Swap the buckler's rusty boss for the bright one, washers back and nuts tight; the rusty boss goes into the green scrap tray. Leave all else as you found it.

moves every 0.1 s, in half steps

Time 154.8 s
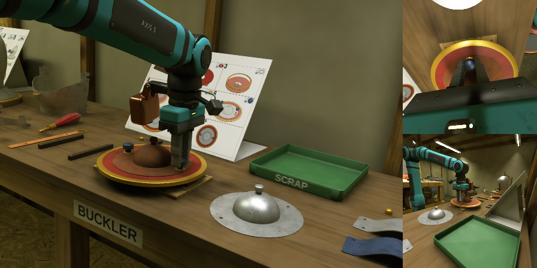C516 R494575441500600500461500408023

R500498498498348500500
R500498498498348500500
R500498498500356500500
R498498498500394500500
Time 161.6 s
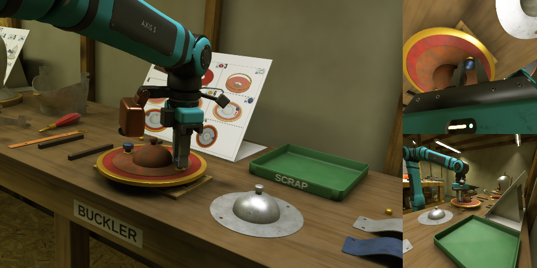C516 R494575441500600500549500413023

R500498498500438500500
hold
hold
hold
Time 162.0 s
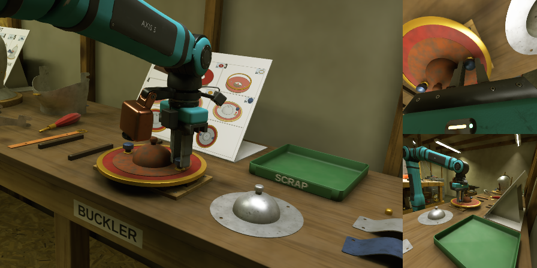C516 R494575441500600500564500423023

hold
R500498498500502500512
R500498498500510500500
R500498498500548500500
R500498498500592500500
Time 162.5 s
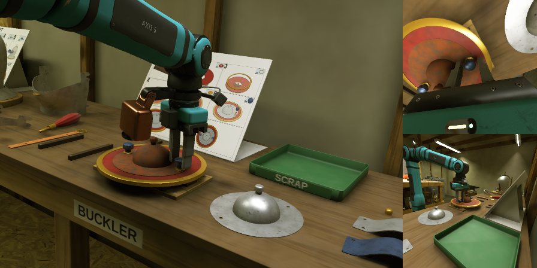C516 R494575441500600500559500419035

R500498498500628500500
R500498498500644500500
R500498498502650500500
R500498498502650500500
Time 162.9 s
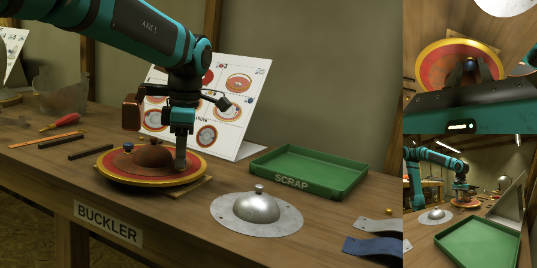C516 R494575441500600499490499400035

R498498498502652500500
R498498498500652500500
R498498498500652500500
R500498498500652500500
